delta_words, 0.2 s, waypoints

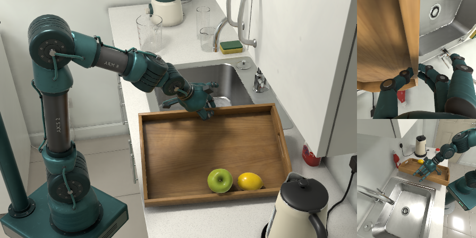R 87 917 1240, 52 75 42, -9 -44 90, 5, tips 0 -14 144, 35 79 145, 12 9 146, -12 9 146, -35 79 145. Camera 1078, -1 61 79, 100 2 0

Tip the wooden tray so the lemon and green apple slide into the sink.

R up 7 away 1 tipaway 1 close 5t500527484i500500500m500478489r500477487l500500500
